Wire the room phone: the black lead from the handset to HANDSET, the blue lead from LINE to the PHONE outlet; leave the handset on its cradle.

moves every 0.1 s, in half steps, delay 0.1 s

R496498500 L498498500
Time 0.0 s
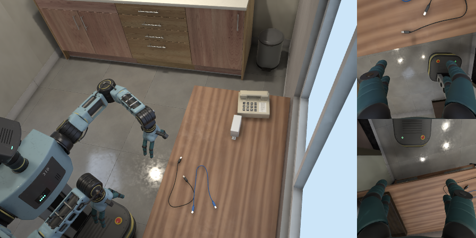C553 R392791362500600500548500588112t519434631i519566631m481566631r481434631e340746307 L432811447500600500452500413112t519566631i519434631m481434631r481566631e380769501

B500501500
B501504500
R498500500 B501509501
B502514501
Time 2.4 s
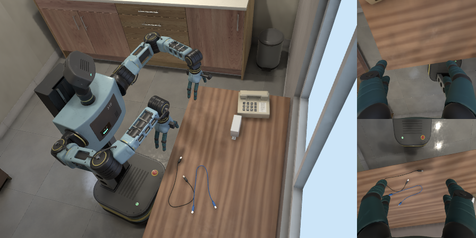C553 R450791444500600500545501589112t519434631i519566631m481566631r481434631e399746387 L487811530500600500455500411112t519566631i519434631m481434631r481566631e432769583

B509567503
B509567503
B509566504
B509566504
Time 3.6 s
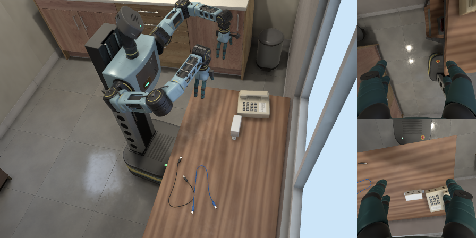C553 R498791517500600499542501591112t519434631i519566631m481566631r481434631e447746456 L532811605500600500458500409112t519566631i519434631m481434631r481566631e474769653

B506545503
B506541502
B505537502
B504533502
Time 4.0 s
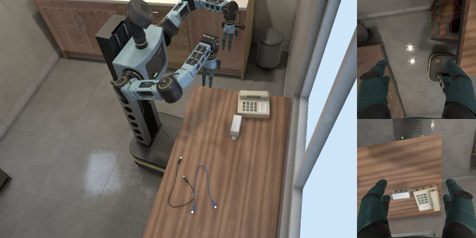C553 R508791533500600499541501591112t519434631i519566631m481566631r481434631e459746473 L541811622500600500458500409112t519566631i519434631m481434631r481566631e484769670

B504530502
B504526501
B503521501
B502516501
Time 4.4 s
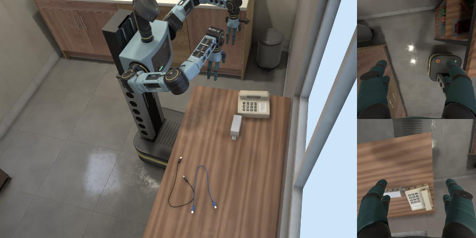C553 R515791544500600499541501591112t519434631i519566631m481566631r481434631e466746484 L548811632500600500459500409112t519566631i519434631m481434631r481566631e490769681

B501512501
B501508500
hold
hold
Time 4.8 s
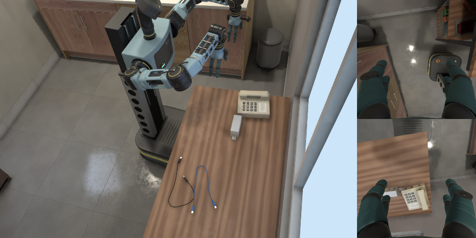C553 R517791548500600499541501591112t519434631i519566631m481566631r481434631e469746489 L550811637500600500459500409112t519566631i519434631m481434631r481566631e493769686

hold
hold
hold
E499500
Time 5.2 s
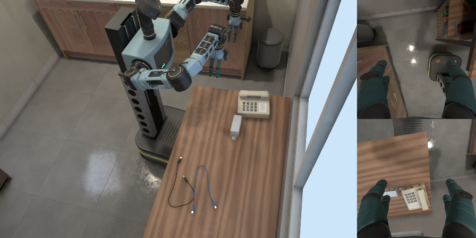C553 R517791548500600500541501591112t519434631i519566631m481566631r481434631e469746489 L550811636500600500459500409112t519566631i519434631m481434631r481566631e493769686

E486501
E460503
E425505
E393507
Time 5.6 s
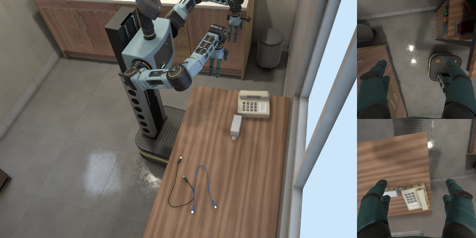C553 R517791548500600499541501591112t519434631i519566631m481566631r481434631e469746489 L550811636500600500459500409112t519566631i519434631m481434631r481566631e493769686

E369509
E358510
E360510
E376509
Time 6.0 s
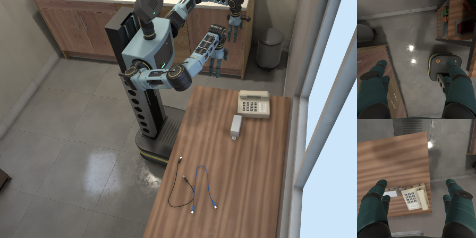C553 R517791548500600499541501591112t519434631i519566631m481566631r481434631e469746489 L550811636500600500459500409112t519566631i519434631m481434631r481566631e493769686

E404507
E440504
hold
hold
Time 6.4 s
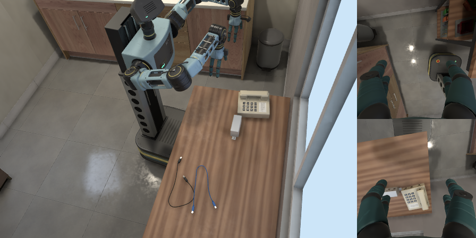C553 R517791548500600499541501591112t519434631i519566631m481566631r481434631e469746489 L550811636500600500459500409112t519566631i519434631m481434631r481566631e493769686

hold
hold
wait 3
L501500499496502496500
L511504499486508485500
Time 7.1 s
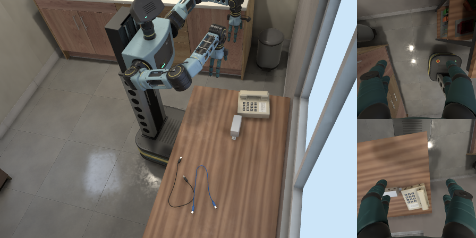C553 R517791548500600499541501591112t519434631i519566631m481566631r481434631e469746489 L550811636500600500459500409112t519566631i519434631m481434631r481566631e493769686

L527510497471518469500
L543510488456528450500e439586520
L555506471448536432500e427622513
L560494451445538421500e433640494
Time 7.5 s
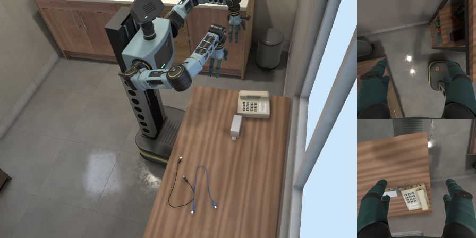C553 R517791548500600500541501591112t519434631i519566631m481566631r481434631e469746489 L555812635516597484450493414112t519566631i519434631m481434631r481566631e488774689

L556480435450538418500e445638478
L545472435461530430500e460618470
L528474450473520449500e476582473
L515482471486510471500e490546481
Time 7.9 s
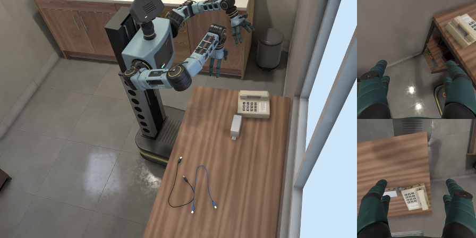C553 R517791548500600499541501591112t519434631i519566631m481566631r481434631e469746489 L564810626545577455432497427112t519566631i519434631m481434631r481566631e479795687

Le495522490
hold
hold
hold
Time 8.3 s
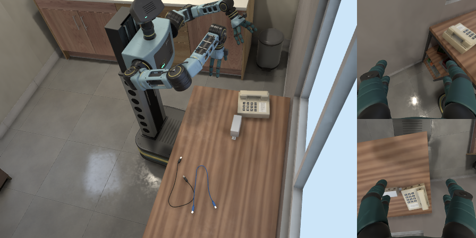C553 R517791548500600499541501591112t519434631i519566631m481566631r481434631e469746489 L566808624550571451430500429112t519566631i519434631m481434631r481566631e477800685

hold
L496498499
L494498497
L494496497
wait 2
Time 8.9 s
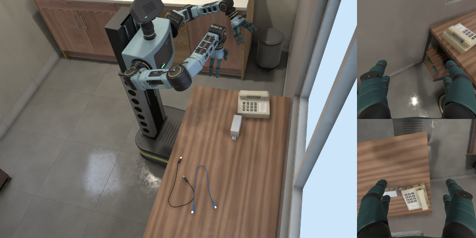C553 R517791548500600499541501591112t519434631i519566631m481566631r481434631e469746489 L566808623550571451430500429112t519566631i519434631m481434631r481566631e477801685

hold
L497498500
Le503510494
Le505524486
Rt500503500i500497500m500497500r500503500 Lt500497500i500504500m500504500r500496500e507534477
R491502489500496500500t500512500i500488500m500488500r500512500 L498500493t500495500i500505500m500505500r500495500
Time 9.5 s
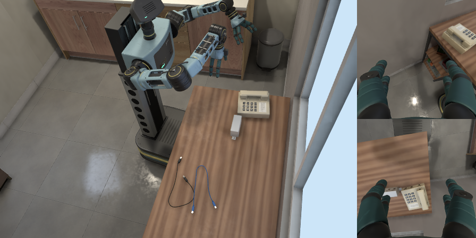C553 R517791548500600499541501591112t519434631i519566631m481566631r481434631e469746489 L566808624550571451430500429112t519566631i519434631m481434631r481566631e477802684

R483506477499492501500 L501500484t500495500i500505500m500505500r500495500
R468516452496482502500t500511500i500489500m500489500r500511500 L504502469t500495500i500505500m500505500r500495500
R451526429495472503500t500511499i500490499m500490499r500510499 L509502454t500495500i500505500m500505500r500496500
R434536403492464503500t500511500i500489500m500489500r500511500 L512506438t500495500i500504500m500504500r500496500
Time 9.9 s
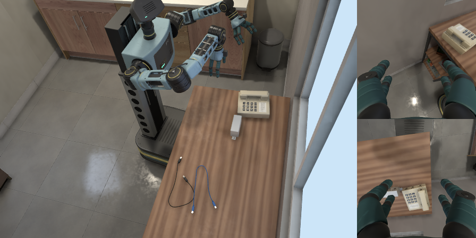C553 R515792545499600499537501593092t519446631i519554632m481554632r481446632e468747486 L566808622550571451430500428105t519560631i519440631m481440631r481560631e479805682

R423542385492458503500t500511500i500489500m500489500r500511500e432524405 L516506425t500496500i500504500m500504500r500496500
R417546377489454503500t500512500i500488500m500488500r500512500e418522403 L517506418t500496500i500504500m500504500r500496500
R414548374489450503500t500512500i500489500m500489500r500511500 L518506417t500496500i500504500m500504500r500496500
R412550373486450504500t500512500i500489500m500489500r500511500 L518508417t500496500i500504500m500504500r500496500e560464487
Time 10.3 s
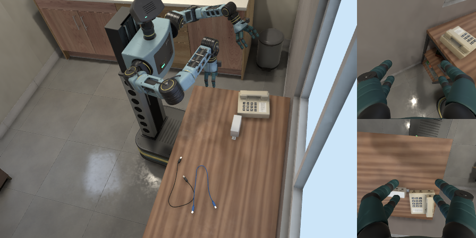C553 R507797531499600495520505598070t519458631i519544631m481544631r481456631e458751472 L568809613550571451430500429095t519555631i519444631m481444631r481556631e486800682

R412552370486448504500t500512500i500488500m500488500r500512500 L518508417t500496500i500504500m500504500r500496500e560480475
R412556368486448504500t500512500i500488500m500488500r500512500 L518508417t500496500i500504500m500504500r500496500
R412558368487448502500t500511500i500488500m500488500r500512500 L518508417t500496500i500504500m500504500r500496500
R411562369486448501500t500505500i500489500m500489500r500511500 L519508415t500496500i500504500m500504500r500496500
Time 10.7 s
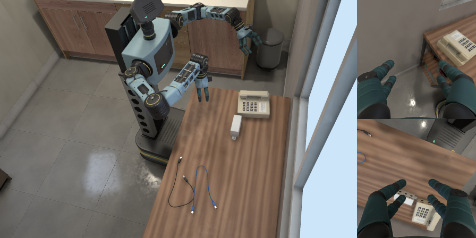C553 R492806509501599488489512599039t519474631i519530631m481530631r481470632e441756458 L572811598550571451430500428085t519550631i519449631m481449631r481551631e495795679

R414562372487448499500t500504500i500494500m500494500r500506500 L519506413t500496500i500504500m500504500r500496500
R414564372486448498500i500498499m500498499r500502499 L518506411t500496500i500504500m500504500r500496500
R415566373486448498500t500507498i500493497m500493497r500507497 L518506411t500495500i500504500m500504500r500496500
R415568373486448498500t500501500i500498500m500498500r500502500 L518506414t500495500i500504500m500504500r500496500
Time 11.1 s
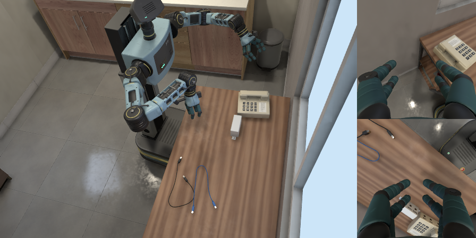C553 R479816488506598483463518591023t519481631i519520631m481520631r481480631e416764450 L575813585550571451430500428076t519545631i519453631m481453631r481547631e504801668

R415570373487448496500 L518508414t500495500i500504500m500504500r500496500
R416572372486448495500 L519508415t500495500i500504500m500504500r500496500
R416572372487448494500e337520571 L519508415t500495500i500504500m500504500r500496500
R417574374487448494500e357516579 L518508417500500497500t500495500i500505500m500505500r500495500
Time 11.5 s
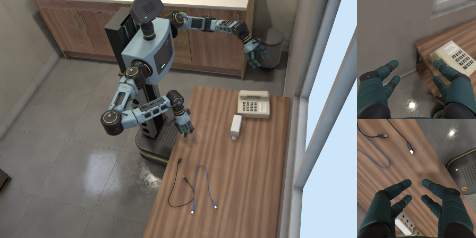C553 R467827469513597480439524576019t519483631i519518631m481518631r481482631e387770454 L579814571550571451430500429066t519539631i519457631m481457631r481543631e510805656

R418574378487450494500 L518508417t500495500i500505500m500505500
R429572396490456493500 L518508417t500495500i500505500m500505500r500495500
R441566415491464495500 L519508415t500495500i500505500m500505500r500495500
R460552440493476496500 L521512417t500495500i500505500m500505500r500495500
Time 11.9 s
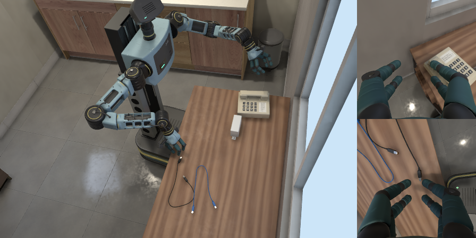C553 R455839450522595480423530556020t519482631i519518631m481519631r481481631e368771465 L582815558551571451430500429055t519533631i519462631m481462631r481538631e515807643

R475538465494486497500 L520516418t500495500i500505500m500505500r500495500
R488522484 L518524422t500495500i500505500m500505500r500495500
L517528424t500495500i500505500m500505500r500495500
L517532430t500494500i500505500m500505500r500495500
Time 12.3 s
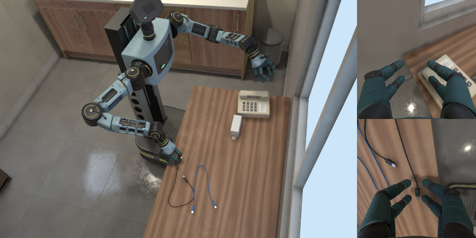C553 R451846442526594480418533546020t519482631i519518631m481519631r481482631e364771468 L585818545551571451430501429044t519527631i519468631m481468631r481533631e517806631

L515532435t500494500i500505500m500505500r500495500
L511526451t500494500i500506500m500506500r500494500
L508520464t500494500i500506500m500506500r500494500
R499498501 L505512480t500494500i500506500m500506500r500494500
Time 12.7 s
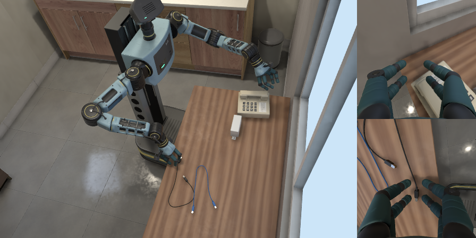C553 R450846442527594479418533546020t519482631i519518631m481519631r481482631e364770468 L588823534551571451430501429031t519521631i519473631m481473631r481527631e518806621

Lt500494500i500506500m500506500r500494500
Lt500494500i500506500m500506500r500494500
Lt500494500i500506500m500506500r500494500
Lt500494500i500506500m500506500r500494500
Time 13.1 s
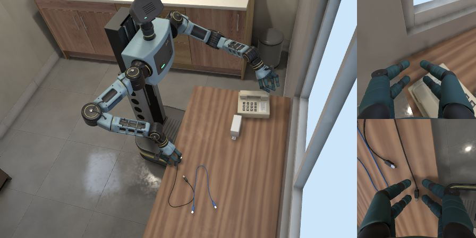C553 R450846442527594479418533546020t519482631i519518631m481519631r481482631e364770468 L589824531551571451430501429017t519513631i519480631m481480631r481521631e518805618

Lt500494500i500506500m500506500r500494500
Lt500494500i500506500m500506500r500494500
Li500506500m500506500r500494500
L499500504i500506500m500506500r500494500
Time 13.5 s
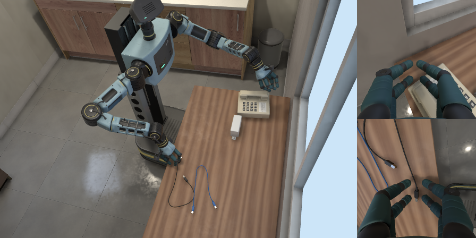C553 R450846442527594479418533546020t519482631i519518631m481519631r481482631e364770468 L589824531551571451430501429004t519506631i519486631m481486631r481514631e518805618

R499496504 L500500506i500506500m500506500r500494500
Li500506500m500506500r500494500
Lt500497498i500505498m500504498r500496498
Li500506497m500504498r500496498
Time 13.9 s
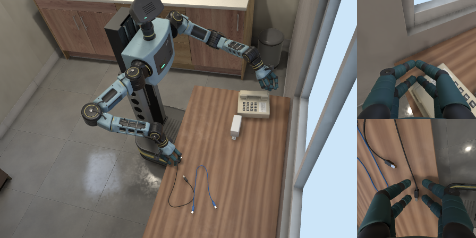C553 R450846442527594479418533546020t519482631i519518631m481519631r481482631e364770468 L589824531551571451430501429000t519505632i519491632m481493632r481508632e518805619

hold
Lt500496498i500506497m500505498r500495498
hold
R500502503t500502499i500497499m500497499r500503499
R501508501t500507497i500489496m500489496r500511496 Lt500497499
R501516501500498500500t500502499i500496499m500496499r500504499
R500524503t500507498i500488496m500488496r500512496 Li500505498m500504498
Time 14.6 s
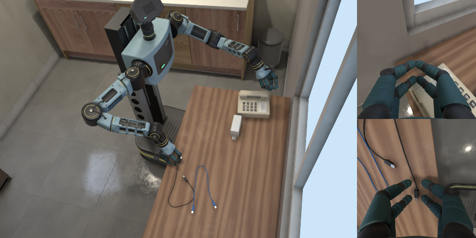C553 R450846442527594479418533546018t519483631i519517631m481517631r481483631e364770468 L589824531551571451430501429000t519504631i519492631m481494631r481507631e518805619

R500530503t500498502i500502502m500502502r500498502
R499528504t500501500i500496499m500496499r500504499e508508494 Lr500496498
R501522501t500498502i500505503m500505503r500495503 Lt500497498
R503514500t500499501
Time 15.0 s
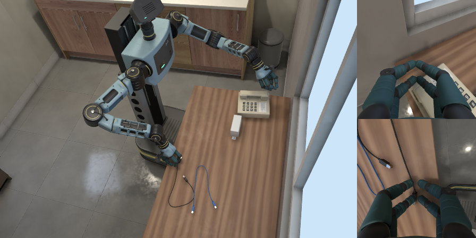C553 R451851442527594480417533545007t519487630i519510630m481510630r481490630e366771467 L589824531551571451430501429000t519505631i519492631m481494631r481507631e518805619

R507510498501500501500r500495502
R512510495503500505500r500494502 Lt500498499
R519512490506500511500i500501500m500501500r500494503 Li500504498
R521510489510500522500r500497502
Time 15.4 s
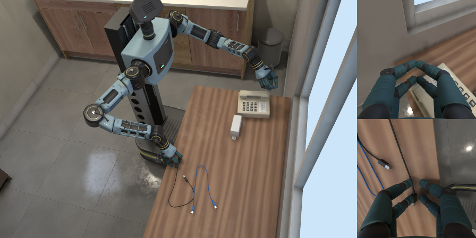C553 R452852442527594480417533545011t519486631i519513631m481513631r481486630e367771466 L589824532551571451430501429000t519505631i519492631m481494631r481507631e517805619

R521508489516500530500
R521508489519500539500
R521506492519500539500m500503501r500502499
R517506493516500533500m500503501r500503499 Lm500503498
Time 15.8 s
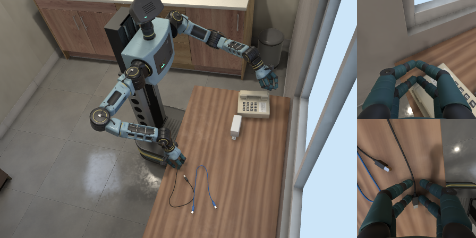C553 R454853440514598487414518547012t519486631i519514631m481512630r481483632e376772459 L589824532551571451430501429000t519505631i519492631m481494631r481507631e517805619

R514504496511500523500m500503502
R507504498506500514500 Lt500498499r500497498
hold
R501504501m500501501
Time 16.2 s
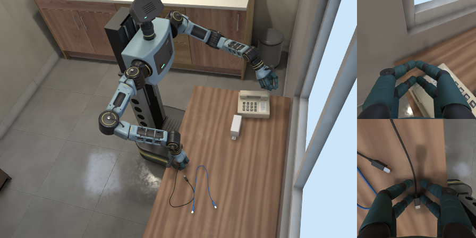C553 R456853439499600496412501548012t519486631i519514631m481515631r481486631e386772455 L589824531551571451430501429000t519505631i519492631m481493630r481506630e517805619

hold
Rm500500501
Lt500498499
Rt500505500i500495500m500495500r500505500
hold
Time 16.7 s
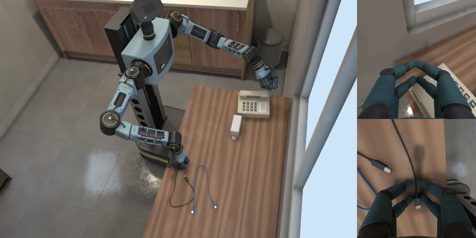C553 R456853439498600496412500547012t519486631i519514631m481516631r481486631e387772454 L589824531551571451430501429000t519505631i519492631m481494630r481507630e517805619

Rt500505500i500495500m500494500r500505500
Rt500505500i500495500m500499500r500499500 Li500503498
Rt500505500i500495500m500499499
Rt500502499i500497499m500494498r500506498
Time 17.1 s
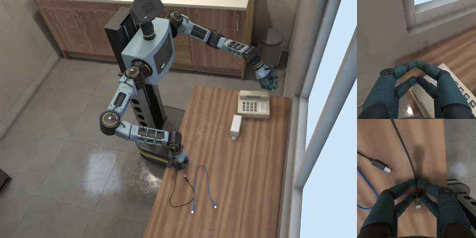C553 R456853439498600496412500547001t519491631i519509631m481515632r481488632e387772454 L589824532551571451430501429000t519505631i519492631m481494630r481507630e517805619

Rt500509495i500486493m500482493r500518493
R499502501t500517490i500474484m500470485r500529485
R499492501t500523485i500466475m500461476r500537475
R499470501t500522486
